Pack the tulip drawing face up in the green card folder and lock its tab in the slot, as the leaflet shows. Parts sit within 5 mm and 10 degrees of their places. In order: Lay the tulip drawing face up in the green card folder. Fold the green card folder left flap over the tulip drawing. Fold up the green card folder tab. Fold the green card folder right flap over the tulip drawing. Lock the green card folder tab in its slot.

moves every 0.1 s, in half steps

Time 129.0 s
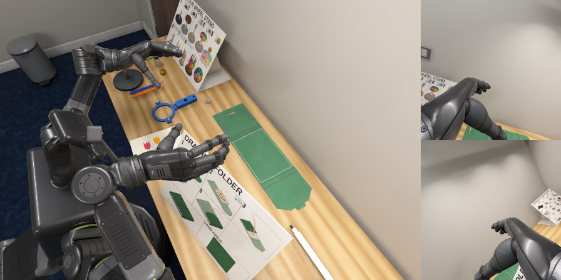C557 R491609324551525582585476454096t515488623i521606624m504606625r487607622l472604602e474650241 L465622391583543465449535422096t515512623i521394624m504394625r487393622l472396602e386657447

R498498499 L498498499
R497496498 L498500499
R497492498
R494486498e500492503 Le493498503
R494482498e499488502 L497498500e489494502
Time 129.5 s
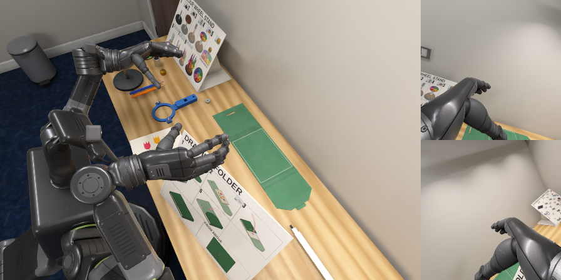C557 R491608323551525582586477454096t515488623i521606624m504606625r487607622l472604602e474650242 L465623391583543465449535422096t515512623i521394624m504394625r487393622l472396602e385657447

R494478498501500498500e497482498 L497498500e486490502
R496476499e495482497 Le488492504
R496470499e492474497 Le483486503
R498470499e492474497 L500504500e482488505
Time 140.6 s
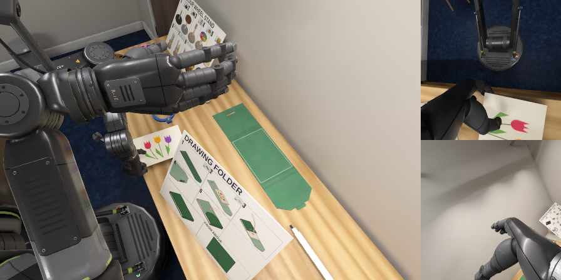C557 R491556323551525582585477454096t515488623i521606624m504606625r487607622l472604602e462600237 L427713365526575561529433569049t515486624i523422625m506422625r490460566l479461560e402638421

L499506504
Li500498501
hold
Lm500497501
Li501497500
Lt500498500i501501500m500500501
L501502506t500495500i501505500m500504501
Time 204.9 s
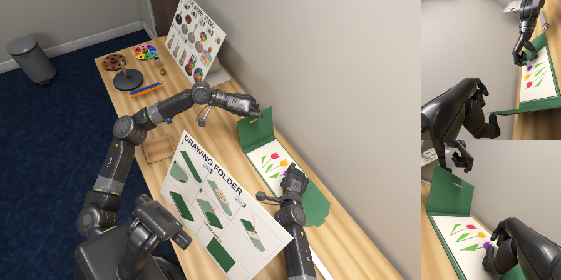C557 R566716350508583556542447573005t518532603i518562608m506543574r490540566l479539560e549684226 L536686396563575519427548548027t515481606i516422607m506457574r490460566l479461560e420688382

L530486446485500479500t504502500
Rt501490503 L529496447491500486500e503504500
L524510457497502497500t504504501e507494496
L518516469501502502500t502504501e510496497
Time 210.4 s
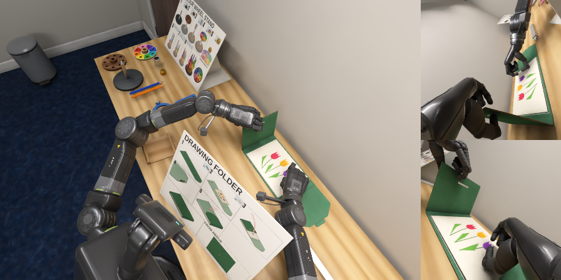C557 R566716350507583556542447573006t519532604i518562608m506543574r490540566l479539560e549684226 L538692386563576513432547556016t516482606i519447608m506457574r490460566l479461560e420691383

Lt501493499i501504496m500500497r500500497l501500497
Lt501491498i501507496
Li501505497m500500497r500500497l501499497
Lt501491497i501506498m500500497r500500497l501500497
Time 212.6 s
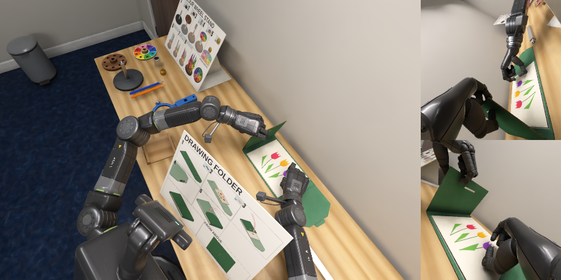C557 R566716350507583556542447573006t519532603i518562608m506543574r490540566l479539560e549684226 L541692378562578514431544558006t515472607i521453605m506451568r490457556l478459551e423688381

L520502468504498505500i500505496m500501498
L520500468505498506500i500505496
L520500468505500506500
L520502468505500509500t503498498m500501499
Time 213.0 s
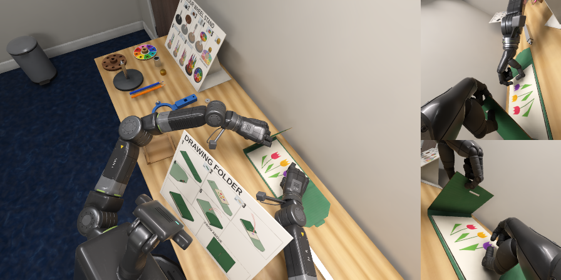C557 R566716350508583556542447573006t519532603i518562608m506543574r490540566l479539560e549684226 L545694371558580518429538559005t514472606i520452606m506452567r490457556l478459551e427684379

L520504470505500506500
L515502477503500503500
Lt505498499i501506495m500501498
Rt500490503
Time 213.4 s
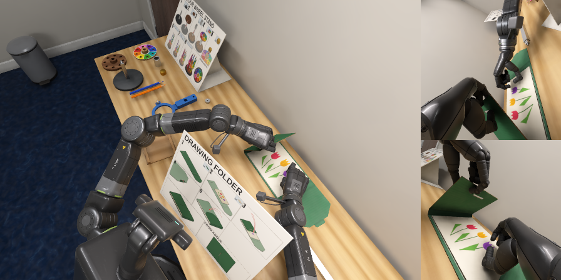C557 R566716350508583556542447573006t519532603i518562608m506543574r490540566l479539560e549684226 L547694367555581520428534560005t513472606i520452606m506453566r490457556l478459551e430682377

hold
Lt506499500m500501498
hold
hold
Li502507494
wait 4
L506500498t505499501i502506495
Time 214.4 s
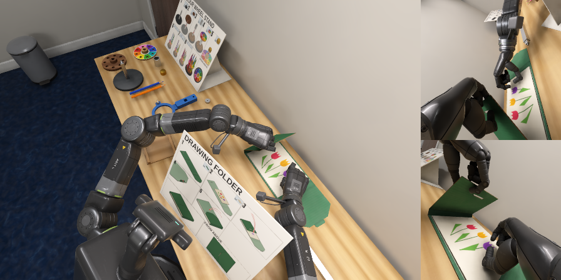C557 R566716350507583556542447573006t519532603i518562608m506543574r490540566l479539560e549684226 L547694367555581520428534560005t513473606i520452606m506454563r490457556l478459551e430682377

L509498495496500498500t502500500i501502498
L512498495496500495500t500501500i500499500
L512496495495500494500i500499500
L510496497t500502500i499498500
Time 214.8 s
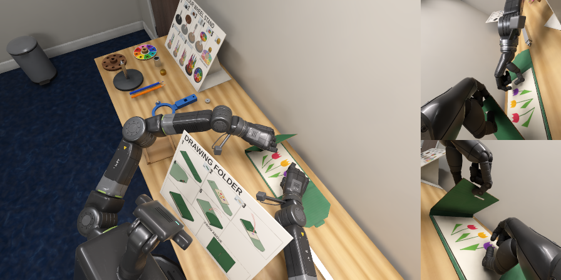C557 R566716350507583556542447573006t518532603i518562608m506543574r490540566l479539560e549684226 L549694366556581519428536560007t512474606i520450607m506454563r490457556l478459551e431683377

L509496498495500497500t500502500i499498500
L509496498496500495500t500505500i499494500m500500501r500500501l500500501
L507496496t500511502i498481500m500502504r500502504l500501504
L507496496497500497500t502518509i496470499m500502508r500501503l500501503
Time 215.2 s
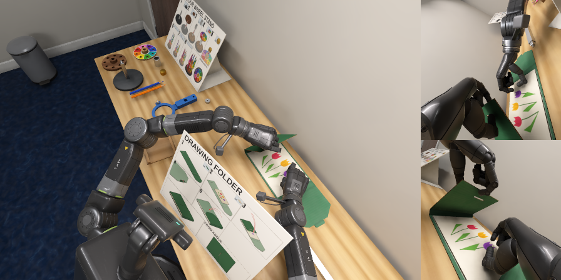C557 R566716350507583556542447573006t519532603i518562608m506543574r490540566l479539560e549684226 L551694366558580517429539559021t511482607i518438607m506456565r490458558l478459553e432684377

L507496496497500497500t502516513i497478500m500501504r500502506l501502505
L506498498497500497500t503508510i499490500m500500506l500500503
L506500495496500495500t500500505m500500505r500500504l500500503
L503514495494500492500t500498502i500501501r500500502l500500502e495516507
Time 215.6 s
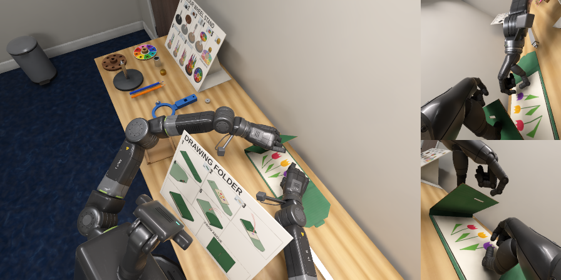C557 R566716350507583556542447573006t519532603i518562608m506543574r490540566l479539560e549684226 L552693365560578515431543558040t513494619i516422607m506456573r490459564l478460557e433685377

L501528492491500489500t499498501r500500502e490528513
L499540493491500489500r500500502l501500501e487536516
L500542494494500492500t500499500r500500502l501500501e492534512
L501544504503502503500t501499499e503516503
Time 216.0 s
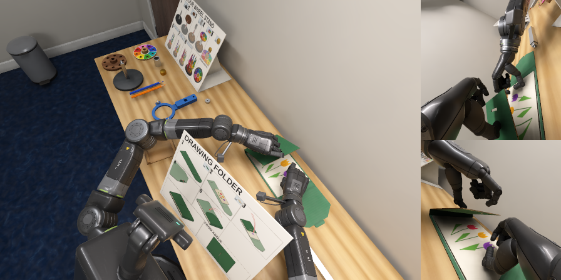C557 R566716350507583556542447573006t519532603i518562608m506543574r490540566l479539560e549684226 L553701364565575511433549556038t512492620i516422608m506456574r490459566l479460559e430690379

L499546514512502514500t501499499e510506497
L499544524518500521500t502500499l500501501
L496534532521498524500t502502499
L493528535523500528500t501503499
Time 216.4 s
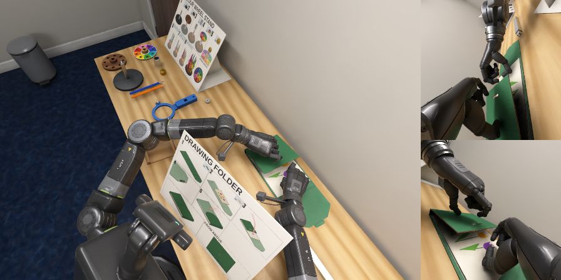C557 R566716350507583556542447573006t519532603i518562608m506543574r490540566l479539560e549684226 L552710369553582521427531561037t514491618i516422608m506456574r490460566l479461560e433689378

L491526536522500529500t501504499
L491522539521500524500t500504499
L491518542517500520500t500503499
L492516543510500512500t500503499
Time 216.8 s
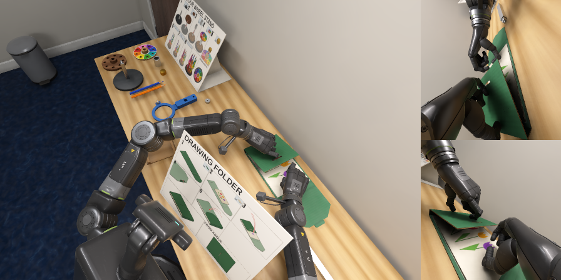C557 R566716350507583556542447573006t519532603i518562608m506543574r490540566l479539560e549684226 L550714377541586532424512564040t513494617i516422608m506456574r490460566l479461560e437687375

L492512543505500506500t501502500
L491510542t501494496e504510502
L493508538497500497500t502490492e498512504
L494508524491500489500t501491492
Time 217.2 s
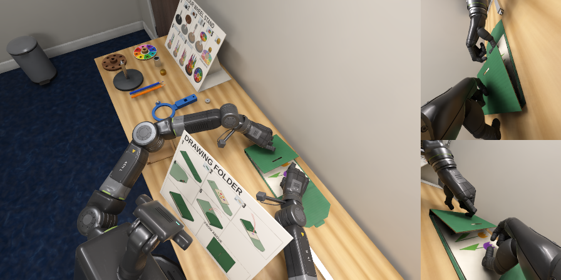C557 R566716350507583556542447573006t519532603i518562608m506543574r490540566l479539560e549684226 L548716385539586533424510564036t515490613i516422608m506456574r490460566l479461560e438688375

L496510511485500482500t501495495
L499512498486498483500t500497502i501504499m500500499r500500499l500500499
L504510492491498489500t500499498i500501500m500500501r500501500l501500500
L507508484497500497500t500499498
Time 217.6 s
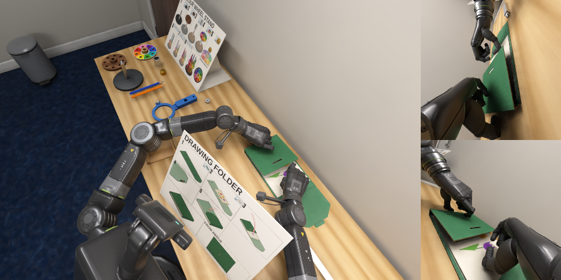C557 R566716350507583556542447573006t519532603i518562608m506543574r490540566l479539560e549684226 L549718385548584525425524562029t516484609i516424607m506456574r490460566l479461559e434694379

L509510482503500503500i499498501m500500501
L507516486505500506500i499498500
L504518492505500506500r500499500
L502516496504502505500i500498501
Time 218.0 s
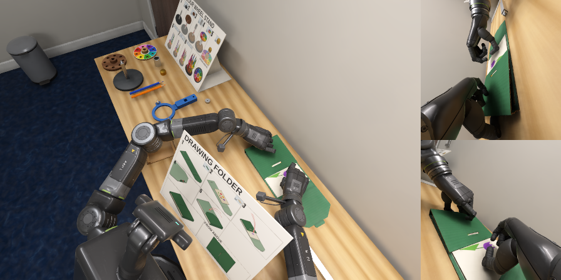C557 R566716350508583556542447573006t519532603i518562608m506543574r490540566l479539560e549684226 L550720384546585528425520562030t515484607i516422606m506456575r490460566l479461560e435693378

Lt501500500
L500514497
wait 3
Li499499503
hold
hold
Li500498503
hold
Lt500499499
R500518500t499483503i499507500
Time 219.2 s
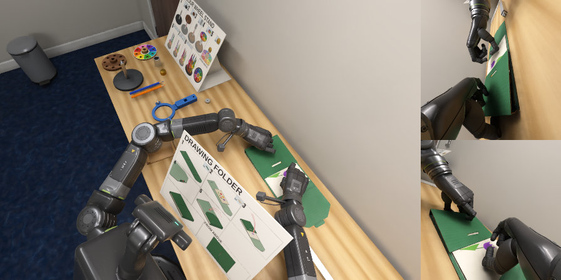C557 R566716350507583556542447573006t519532603i518562608m506543574r490540566l479539560e549684226 L550720383546584527425520563030t516484607i516423607m506456575r490460566l479461560e435694378

R503500495t498476504i498513500e500498497
R510486484499498496500t496473504i498514499
R520482465493492488500t496476503e489468475 Li499498503
R533480449486484480500t497487500e489468465
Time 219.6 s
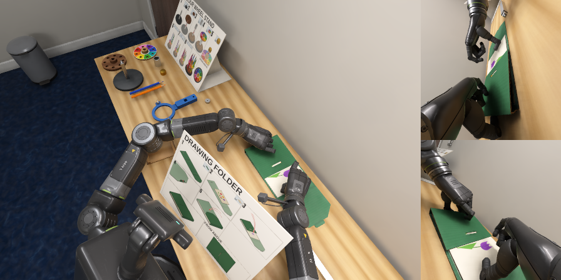C557 R567714347509584553539448576038t515507609i516577607m506543574r490540566l479539560e548679224 L550720384546585527425521563029t516483607i516422607m506456575r490460566l479461560e435694378

R536484443482480476500t500499499i500501500e497492463 Lt499500500
R535494442478478474500t501510498e507518465
R533504440475476474500t501512498
R538502434473474471500 Li500497503
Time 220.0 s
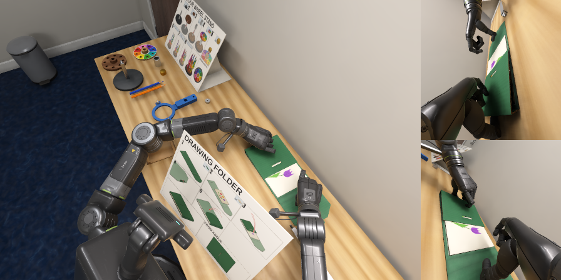C557 R575713334517589542518455588033t516512608i516578607m506543574r490540566l479539560e548680216 L550720383546585527425521563030t516484607i516423607m506456575r490460566l479461560e435693378

R539506428470470468500
R540506427469470466500
R542508428469470466500e502514480 Lt500500499
R540506430470472468500e500504484
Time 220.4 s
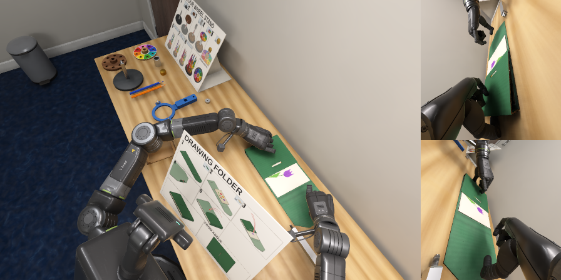C557 R584714319530591527491474596030t516516607i516578607m506543574r490540566l479539560e549685209 L550720383546584527425521563030t516484607i516423608m506456575r490460566l479461560e435694378

R535510436473474471500e498502486
R528514453479480478500
R516522473486488486500
R507524489494494492500 Li499496502
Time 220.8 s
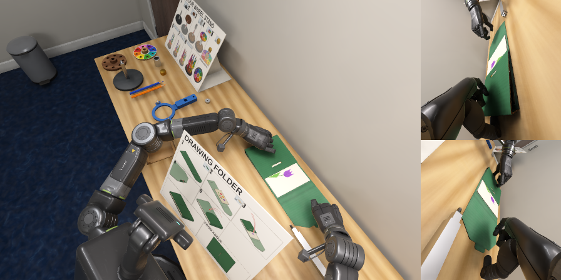C557 R590716308542589519474491596030t516516607i516578607m506543574r490540566l479539560e549686206 L550720383546584527425521563030t516484607i516423608m506456575r490460566l479461560e435694378

R499526498
R498528501
R497522503
hold
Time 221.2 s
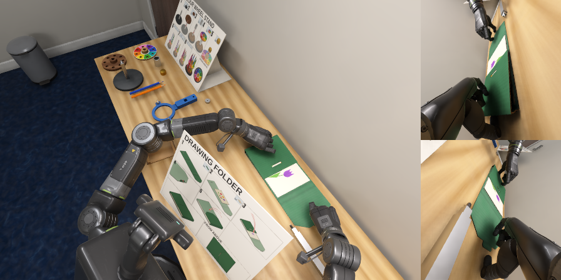C557 R590721308543588519473493596030t515516607i516578607m506543574r490540566l479539560e549688205 L550720383546585527425520563030t516484607i516422607m506456575r490460566l479461560e435694378

Rt501500500
hold
Rt502500500
R500506503 Li500498503
R498506507498500501500
R495508512497500500500t503499500 Li500499503
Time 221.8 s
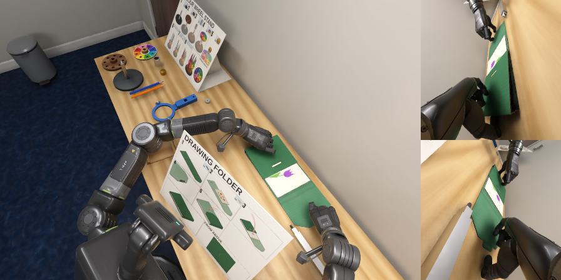C557 R590721308543588518473493596029t515516607i516578607m506543574r490540566l479539560e549688206 L550720383546584527425520563030t516484607i516421608m506456575r490460566l479461560e435694378

R492508515497500500500 Li500499502
R492506515497500500500 Lt501501500
R492508515497500500500
R492508515497500500500 Li500499502
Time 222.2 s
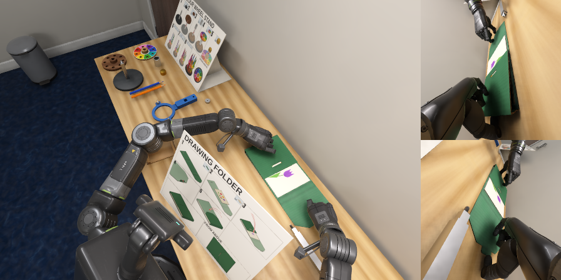C557 R589721311543589516473495596029t515516607i516578607m506543574r490540566l479539560e550686209 L550720383546584527425521563031t516484607i516421608m506456575r490460566l479461560e435694378

R493508511t503500500
Li500499502
Rt504501500 Li500499502
hold
Rt504502500 Lt500499499
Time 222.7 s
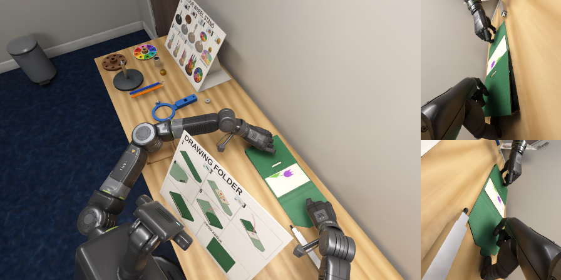C557 R589721311544589515473497596031t515515607i516577607m506543574r490540566l479539560e550686210 L550720383546584527425520563031t516485607i516422608m506456575r490460566l479461560e435694378

hold
Rt504502499
hold
R495508504t504503499 Li500500502
R495508504500500500500 Lt499500500
R495508504497500500500
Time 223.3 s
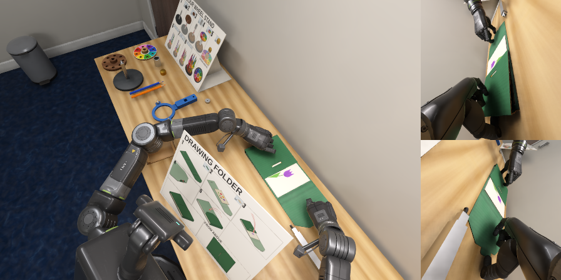C557 R589721311544589515473497596030t516516607i516578607m506543574r490540566l479539560e550686210 L550720383546584527425520563030t516484607i516422608m506456575r490460566l479461560e435694378

R494506505
R494506505494500500500
R494504505t504503499i500500501
R494504505494502500500
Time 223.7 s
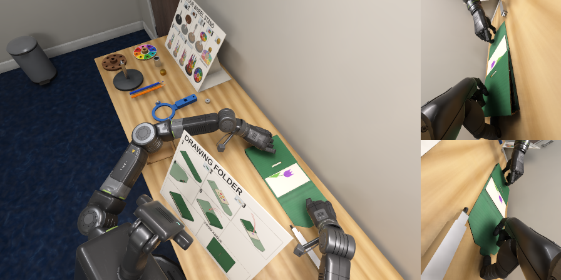C557 R589721311544589513473500596030t517516608i516578607m506543574r490540566l479539560e550685211 L550720383546585527425521563031t516484607i516422608m506456575r490460566l479461560e435694378

R494504505494502500500t503503498 Lt500499499
R494504505493500498500
R494504505
R494504505494500500500
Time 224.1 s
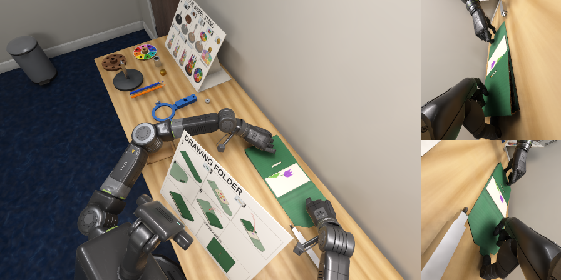C557 R589721311545589511473503596030t517516608i516578607m506543574r490540566l479539560e549685212 L550720383546584527425520563030t516484607i516422608m506456575r490460566l479461560e435694378

R492502506493502498500t501503497
R492502506493502498500i500500502
R492502506494502500500
Rt501503497i500501502
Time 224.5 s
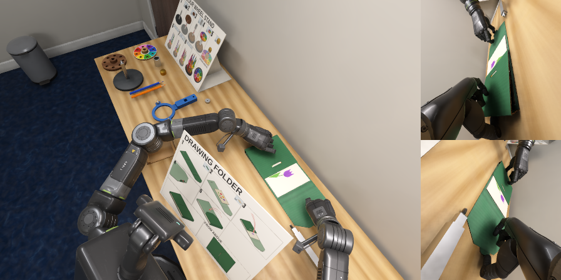C557 R589721311546589507473506596029t517517607i516577608m506543574r490540566l479539560e549684213 L550720383546584527425520563030t516484607i516422608m506456575r490460566l479461560e435694378

R495504507497500500500e499492514
hold
Rt500501498
Rt500500499 Li500500501
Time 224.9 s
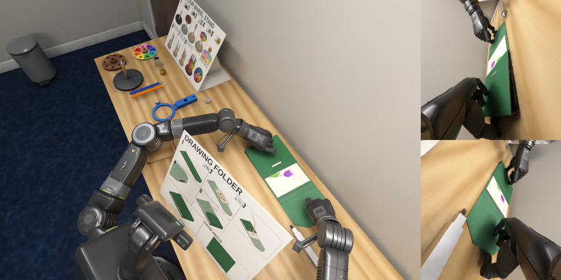C557 R589720311546589507473507596027t517518606i516577608m506543574r490540566l479539560e549682214 L550720383546584527425520563030t516484607i516422608m506456575r490460566l479461560e435694378

hold
Rt500499499
R495506507497500500500 Li500501502
R494506508494500500500t499499499i499502500
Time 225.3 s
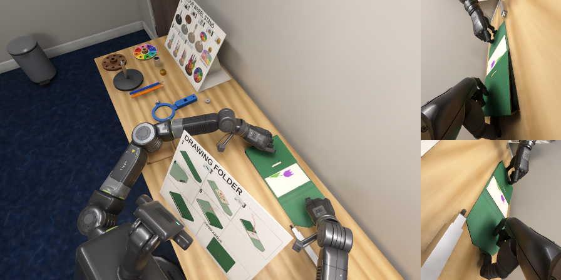C557 R589720312546589506474507596028t517517606i516577608m506543574r490540566l479539560e549682214 L550720383546585527425520563030t516484607i516422607m506456575r490460566l479461560e435694378

R492506509t499499499
R492504512496500498500t499499499
R492504512t500499499i499502500 Lt501500500
R493506514i500502500
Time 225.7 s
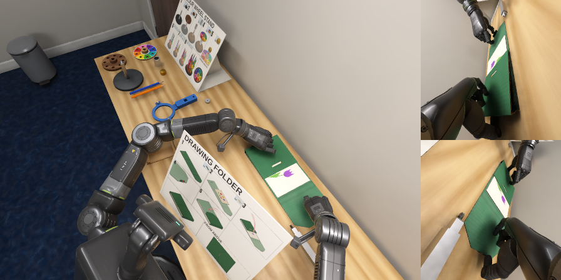C557 R587720313547588504474510596030t515516607i516579608m506543574r490540566l479539560e549681216 L550720383546584527425521563030t516484607i516422607m506456575r490460566l479461560e435694378

R493506514501500502500i500500499
R495506512i500499499
R493504511507500502500t501499499
R492504509510500502500i500500501 Li501501502
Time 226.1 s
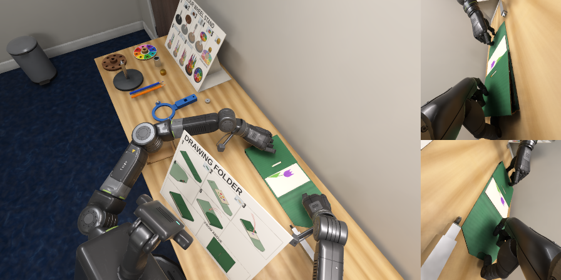C557 R587721315546589506474508596029t516516607i516577607m506543574r490540566l479539560e549682217 L550720383546585527425520563030t516484607i516422607m506456575r490460566l479461560e435694378

R494504505514500504500i500501501
R496504501515500506500 Lt500499500
R499506498515500506500i500501501
R499508498514500504500
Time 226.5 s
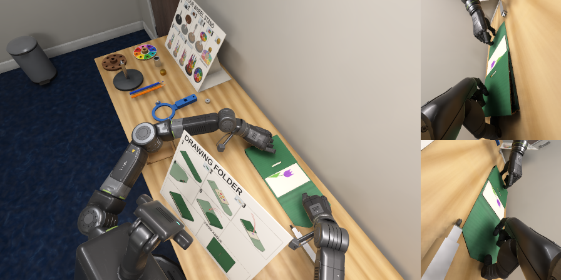C557 R586721316543589516473496596029t515517606i516578608m506543574r490540566l479539560e550684213 L550720383546585527425520563030t516484607i516422608m506456575r490460566l479461560e435694378

R500508500510500502500t502498500 Lt500499499
Rt502497500
hold
R500510500501500502500 Li501502501
Rt503497500
hold
Lt499499499
R502504499501500502500
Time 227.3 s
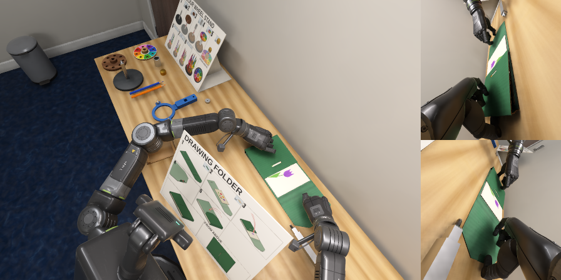C557 R586720316543588519473493596029t515516607i516578608m506543574r490540566l479539560e550686212 L550720383546584527425521563030t516484607i516422607m506456575r490460566l479461560e435694378

R502492496503500503500
R498480488504500502500t503497500
R491470474506500500500e494494471 Lt500500499
R483474462t499500500e492496460
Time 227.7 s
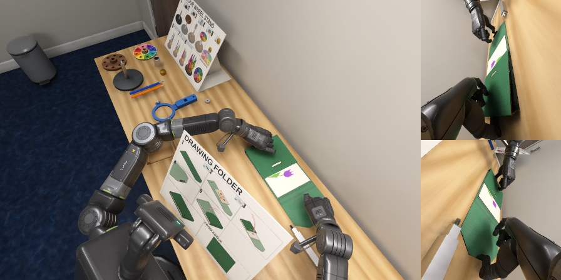C557 R586717314542588520473491596031t518514607i516578608m506543574r490540566l479539560e549685209 L550720383546585527425521563030t516484607i516422607m506456575r490460566l479461560e435694378

R478488456t498501500e492500457
R480506464e496508467 Li501502502
R487514482e499508483
R493524495e502508496
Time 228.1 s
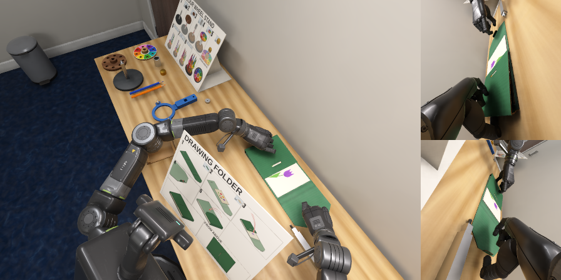C557 R582717307542588521473490596030t516515607i516578608m506543574r490540566l479539560e548686201 L550720383546584527425520563030t516484607i516422607m506456575r490460566l479461560e435694378

R497528503t500501500
R497520503
R498514501
hold
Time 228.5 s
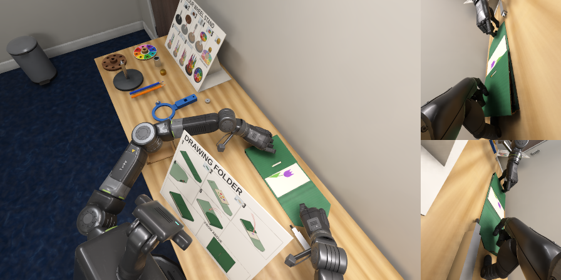C557 R582721307542588521473490596029t516517607i516578608m506543574r490540566l479539560e548687200 L550720383546584527425520563030t516484607i516422608m506456575r490460566l479461560e435693378

hold
R495502507
R493502511
R492502515t501499500 Lt499500500
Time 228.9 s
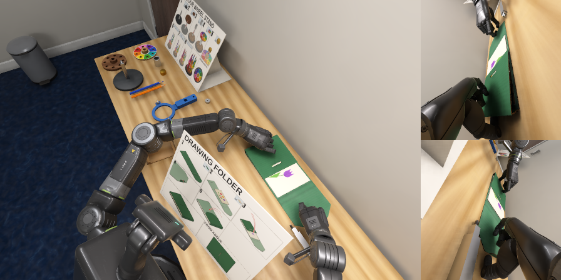C557 R581721308542588521473490596029t515517607i516578608m506543574r490540566l479539560e548687201 L550720383546584527425521563030t516484607i516422607m506456575r490460566l479461560e435693378

R493502514
R493502514
R492502512
R492502509
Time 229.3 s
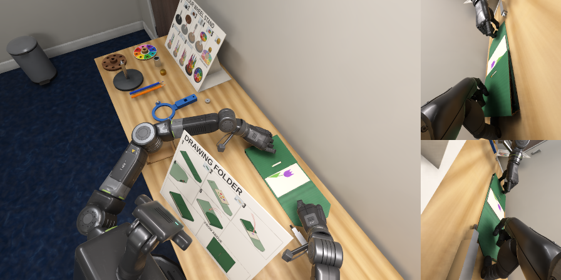C557 R580721310542588521474490596030t515515607i516578608m506543574r490540566l479539560e548686203 L550720383546584527425521563030t516485607i516422608m506456575r490460566l479461560e435693378

R495500507501500502500 Lt500499499
R497492505
R498480504t503501499
R497466505t502502499
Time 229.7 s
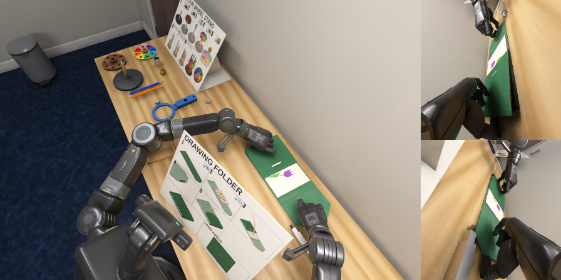C557 R580720311541589521474490596031t516514608i516578608m506543574r490540566l479539560e549686204 L550720383546584527425521563030t516484607i516423607m506456575r490460566l479461560e435693378

R494458508
R489456512t501503499e495478512
R487456516
R487454519503500500500t501503498 Li501500502
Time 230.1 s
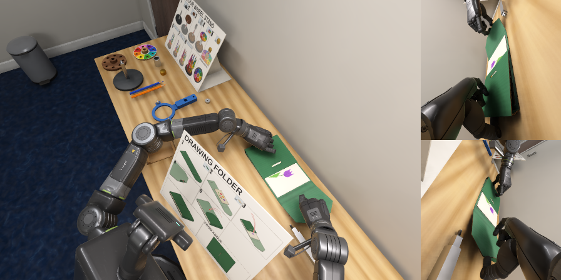C557 R579711312542588521474490596031t516514608i516578608m506543574r490540566l479539560e548682205 L550720383546584527425520563030t516484607i516423607m506456575r490460566l479461560e435694378

R485454523510500502500 Lt500498499
R482452528517500504500t501504498
R479452534525500508500
R478454537532500510500
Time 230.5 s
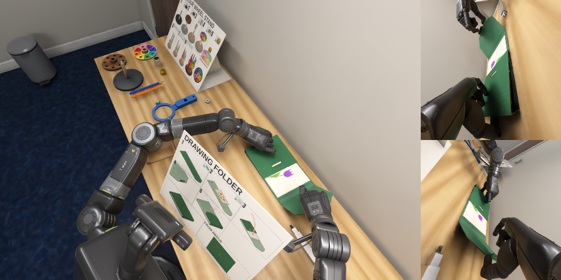C557 R576701317538586533475476594028t516518606i516578608m506543574r490540566l479539560e548681207 L550720383546584527425521563030t516484607i516422607m506456575r490460566l479461560e435694378

R478458537537500510500e502510493
R477464538537500510500
R477470541537500510500t502499500
R475476542535500510500
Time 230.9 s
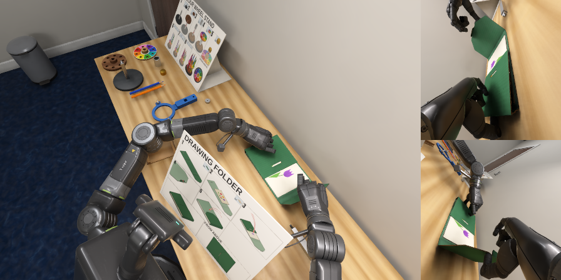C557 R572693326533578554477451584027t517518606i516578608m506543574r490540566l479539560e548684206 L550720384546584527425521563030t516483607i516422607m506456575r490460566l479461560e435694378

R475480542528500508500t500498500
R477494538513500502500 Lt500500499
R480506532500500500500t499498500
R490508519496500498500
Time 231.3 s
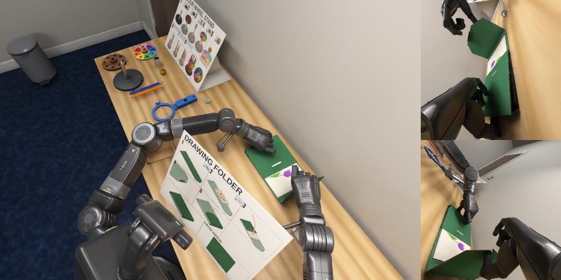C557 R568693333531575559478445581029t517517607i516578608m506543574r490540566l479539560e549684209 L550720384546584527425521563030t516484607i516422607m506456575r490460566l479461560e435694378

hold
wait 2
R497500500 Li501501502
hold
hold
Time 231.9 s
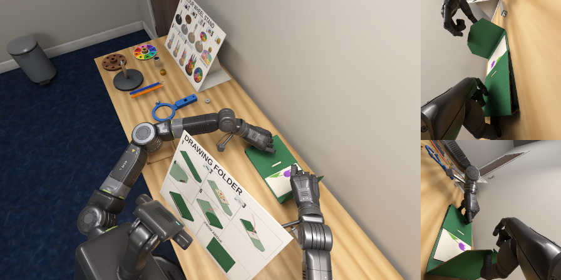C557 R568693334531575559478446581029t516516607i516578608m506543574r490540566l479539560e549683210 L550720383546584527425521563030t516484607i516422607m506456575r490460566l479461560e435694378

R497500497498498501500i501496500
R496502495497496503500
R498504494495494504500i500495500
R498506494495494504500i500495500
